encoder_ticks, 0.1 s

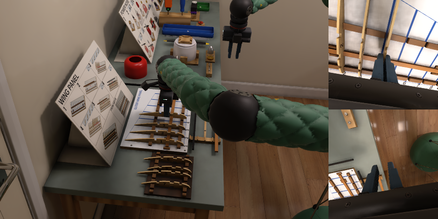R joints 116 57 -110 120 -77 85 -41, 658 -259 168, 0 1 -100, -98 -21 0, 21. L joints 106 26 -116 90 105 -71 70, 849 57 37, 0 0 -100, 20 -98 0, 3. Torso joints 503. Camera 535 1076 878, 24 -75 -61, -95 -32 2
3373,2691,802,3413,1177,3014,1576,21,3251,2341,733,3067,3239,1235,2843,3,503

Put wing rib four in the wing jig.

3373,2691,802,3413,1177,3014,1576,21,3250,2343,732,3069,3238,1235,2842,0,503
